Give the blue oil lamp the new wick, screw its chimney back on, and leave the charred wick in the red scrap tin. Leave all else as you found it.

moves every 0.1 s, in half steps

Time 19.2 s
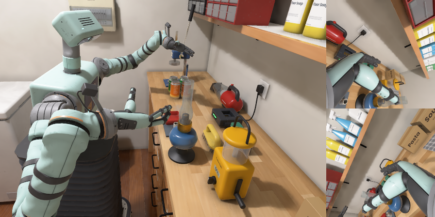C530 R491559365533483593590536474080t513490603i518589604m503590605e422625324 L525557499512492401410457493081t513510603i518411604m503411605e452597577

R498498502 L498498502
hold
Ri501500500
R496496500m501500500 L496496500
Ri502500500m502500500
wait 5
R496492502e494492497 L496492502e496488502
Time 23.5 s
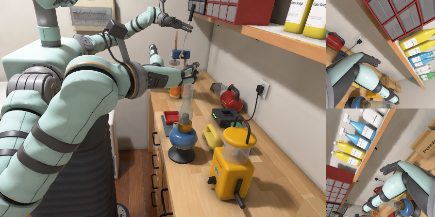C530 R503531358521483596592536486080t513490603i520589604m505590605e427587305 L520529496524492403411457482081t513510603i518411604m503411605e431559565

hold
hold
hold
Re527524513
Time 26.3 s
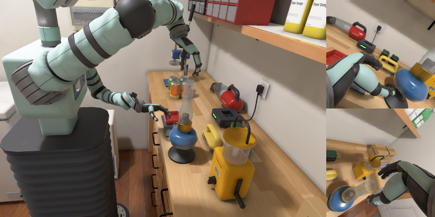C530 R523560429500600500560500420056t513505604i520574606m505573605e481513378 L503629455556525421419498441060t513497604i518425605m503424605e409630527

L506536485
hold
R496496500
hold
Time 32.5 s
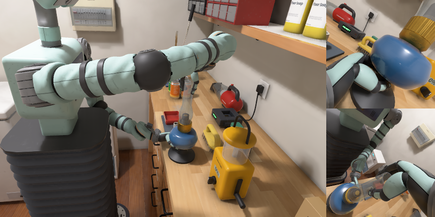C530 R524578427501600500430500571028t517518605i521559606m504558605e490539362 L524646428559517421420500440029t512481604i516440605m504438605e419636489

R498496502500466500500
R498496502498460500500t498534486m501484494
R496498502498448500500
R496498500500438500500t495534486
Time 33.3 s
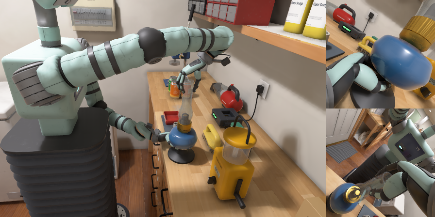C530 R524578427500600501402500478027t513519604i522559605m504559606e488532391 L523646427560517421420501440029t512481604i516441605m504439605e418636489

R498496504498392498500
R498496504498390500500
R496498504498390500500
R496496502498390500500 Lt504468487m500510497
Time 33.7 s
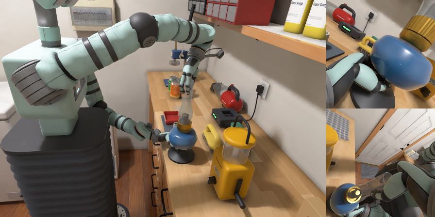C530 R524578427500600500450500414027t511519604i523558605m504560606e483523400 L523646428559517421420501440029t512482604i516441605m504439605e418636489

R496496502500392500500
R496496504500392498500t503533487i495482494m501481492
R496496504500390498500e493466441
R496496502500390500500
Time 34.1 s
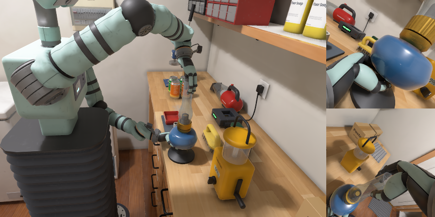C530 R524578427501600499529499404028t510518604i521558605m505560606e480514391 L523646428559517421420500440029t512482604i516441605m504439605e418636489

R496496502502392502500
R496496502502392502500t505534486m499482492
R496496502502390500500
R496496500502390500500
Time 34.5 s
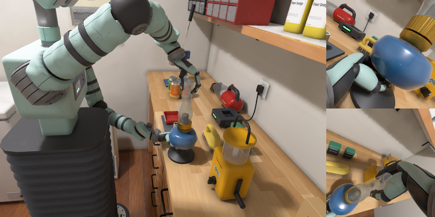C530 R524577427500600499590499456028t511518604i521558605m504559605e478510374 L523646428559517421420500440029t512482604i516441605m504439605e418636489

R496496500502390500500
R496496500502390500500
R496496500502392502500
R498498500502394502500
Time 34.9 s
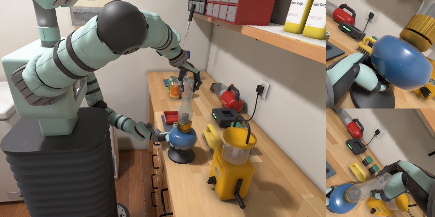C530 R524577427500600498594501535028t513518604i521558605m504559605e477516353 L523646428559517421420500440029t512482604i516441605m504439605e419636489

R498496500504404500500
R498496498504422500500
R500496500504454500500
hold
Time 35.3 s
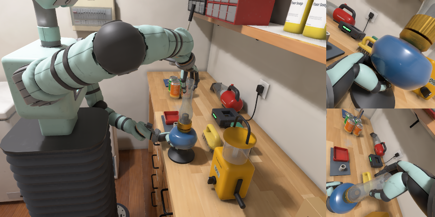C530 R524577427500600499567500574028t513518604i521559605m504559605e477523344 L524646428559517421420500440029t512482604i516441605m504439605e419636489

hold
hold
R498498500500500500500
hold
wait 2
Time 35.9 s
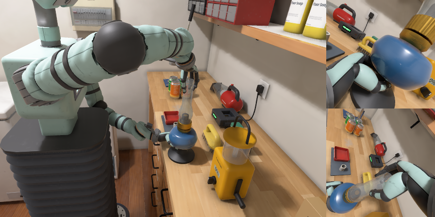C530 R524577427500600499567501574028t513518604i521559605m504559605e477523344 L523646428559517421420500440029t512482604i516441605m504439605e419636489

R498498500504500500500t501522494i498488497m501489496
R498496500504502500500t500504500i500498500m500498500
R498496498504508500500t500499500i500501500m500501500
R498498500502516500500t499499500i499501500m500501500
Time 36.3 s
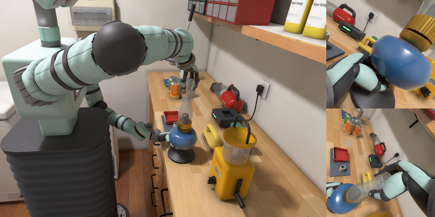C530 R524577427500600500569500572031t514516605i522560606m504560606e477523343 L523646428559517421420500440029t512482604i516441605m504439605e419636489

R498498500502534500500t499499499i499501499m500502499
R496498502502556500500t499498500i499501500m500503500 Lt505468487m499509498
R496496504500584500500t500493500i500506500m500507500
R496496504500604500500t500495500i499507500m501506500
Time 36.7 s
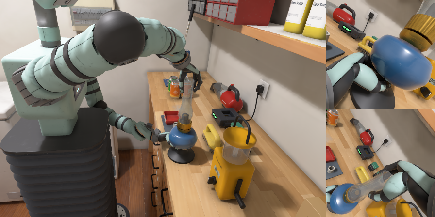C530 R524578427499600501593500538038t513513605i521564606m504564605e477518349 L523646428559517421420501440029t512481604i516441605m503438605e418636489

R498496504500612500500t500498500m501503500
R498496504498612500500i500501500m501500500
R498496504498612500500t500501500i500498500
R496496504498612500500i500498500
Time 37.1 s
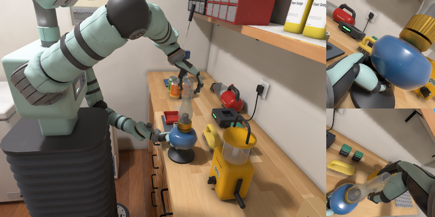C530 R524577427500600501590501455043t513511605i520568606m505567605e479511369 L523646428559517421420501440029t512481604i516441605m503438605e418636489

R496496502498614500500t500501500
R496498502500612500500
R496498502500612500500
R496498502498612502500
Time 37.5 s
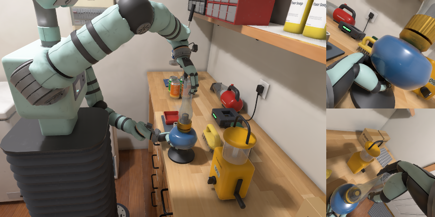C530 R524577427500600501524501403042t513512605i520567606m505567605e480513389 L523646428560517421420501440029t512481604i516441605m503438605e418636489

R496498502500612502500
R498500502500610500500
R498500500500610500500
R498498500500610500500
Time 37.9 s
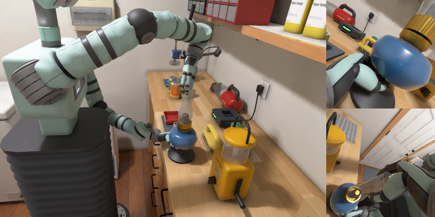C530 R524577427500600501442501418042t513512605i520567606m505567605e482522400 L523646428559517421420501440029t512481604i516441605m503438605e418636489

R498498500500610502500
R496498500500610502500
R496500498500608502500e532538419
R496500496500606500500
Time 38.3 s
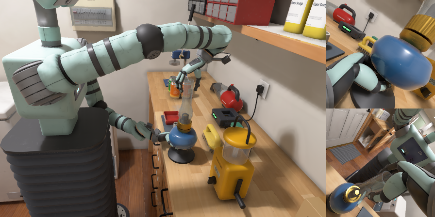C530 R524577427500600500401500489042t513512605i520567606m505567605e488531392 L523646428559517421420501440029t512482604i516441605m503438605e418636489

R496498496502608500500
R496496498502610498500
R498494500502600498500
R498492504504584500500
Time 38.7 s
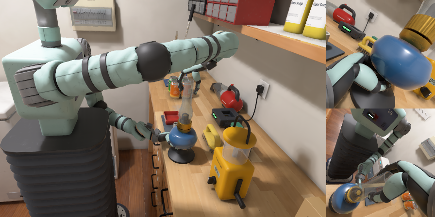C530 R524578426500600499423501563042t513512605i520567606m505567605e490536367 L523646428560517421420501440029t512481604i516441605m503438605e418636489

R498494504504550500500
R498494504504518498500
hold
hold
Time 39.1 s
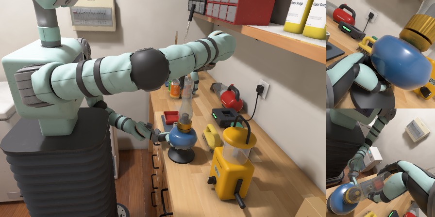C530 R524577427499600500439499579042t513512605i520567606m505567605e489537360 L523646428559517421420501440029t512481604i516441605m503438605e418636489

hold
hold
R498498502500498498500t500505500i500495500m500495500 Lt504470488i501519493m499509498
R496498502498498498500 Lt504473490i502517494m499507498
Ri500494500m500495500 Lt503476492i501515495m499506499
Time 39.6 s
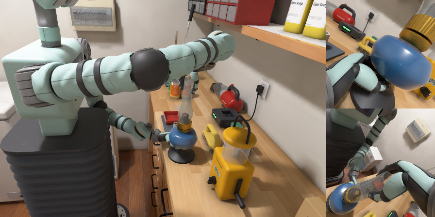C530 R524577427500600500438500579035t513515605i520563606m505563605e489537359 L524646428559517421420501440030t512482604i518441605m503438605e418636489

R498496502500498500500t499504500i500494500m500495500 Lt503477493i500514496
R498496502500494500500t499500500i500499500m501500500 Lt503479494i500513497m499505499
R498498502500488500500t500507499i499497499m500497499 Lt503480494i500512497
R498498500500474500500t501515497i499493498m500494498
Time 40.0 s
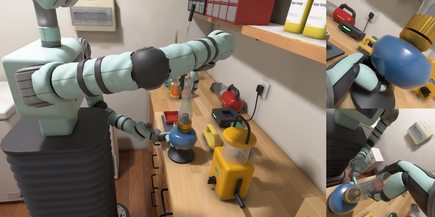C530 R524577427500600500435500576033t513516605i520561606m505561605e490537361 L523646428559517421420500440030t512482604i518440605m503438605e418636489

R496498500498454500500t501520495i499490497m500491497 Lt503481495i500512497
R496498502498428498500t501517495 Li500511497
R496498502498406498500t501518495i499488497m500490497
R496496502498398500500i499489498 Lt502481495
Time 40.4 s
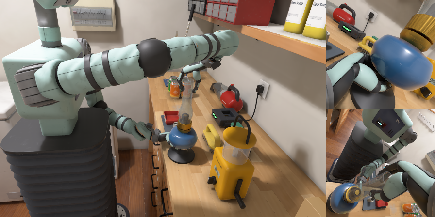C530 R524578427501600500406501533030t513518604i520560605m505560605e491534377 L524646428559517421420500440031t513482604i518441605m503438605e418636489

R496496502498396500500 Lm500505499
R496496502498396500500
R496496502498396498500
R496496500498396498500 Lt502485496i500508498m499504499
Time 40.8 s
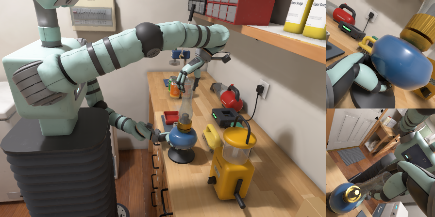C530 R524577427501600501410501457030t514518604i520561605m505560605e485528397 L524646428559517421420500440031t513482604i518441605m503438605e418636489

R496496498498394500500 Lt502488498i500507499m500503500
R498496500498394500500 Lt502487497m500504499
R498496500498394498500 Lt502484496i500509498
R498496500498396498500 Lt502486497i500508498
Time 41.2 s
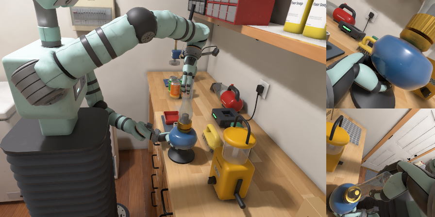C530 R524577427500600500468500405030t514518604i520561605m505560605e481519398 L524646428559517421420500440031t513482604i518440605m503437605e418636489

R498496500500396500500
R498496500500396500500e493470439 Lt502488497i500507498
R498496500500396500500
R498496502500398500500 Lm499503500
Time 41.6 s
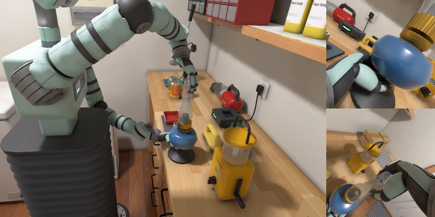C530 R524577427500600499547499412030t513518604i520560605m505560605e479511385 L524646428559517421420500440031t513483604i518440605m503438605e419636489

R498496502500398500500 Lt502485497i500508499m499504500
R498496502502398500500 Lt502483496i499510498m499505499
R498496502502398500500 Lt503482496i499511498
R498496502500398500500
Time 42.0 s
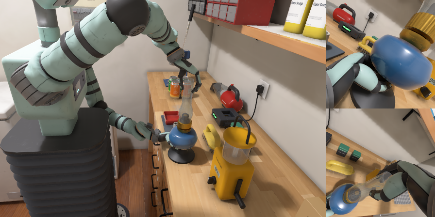C530 R524577427501600500596499471030t513518604i520560605m505560605e477510366 L524646428559517421420500440031t513482604i518440605m503437606e419636489

R498496502500396500500 Li500511497
R498496502500396502500 Lm500506499
R496496502502400502500
R498496502502410500500
